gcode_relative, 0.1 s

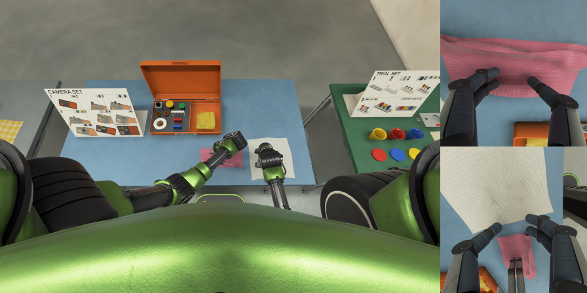R 352 -211 92, 3 0 -100, -98 17 -3, 39, tips 0 -29 146, 12 28 147, -12 28 146. L 392 -8 28, 0 0 -100, 8 100 0, 46, tips 0 32 145, 12 -31 147, -12 -31 147. Base. Head 0 69. Camera 88 -1 953, 36 0 -93, 0 -100 0

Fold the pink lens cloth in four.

T1 G91 G1 X0.0 Y0.0 Z0.0 A0.0 B0.0 C0.0 S39.4
T2 G91 G1 X0.1 Y-0.3 Z-3.6 A0.0 B0.0 C0.0 S46.2
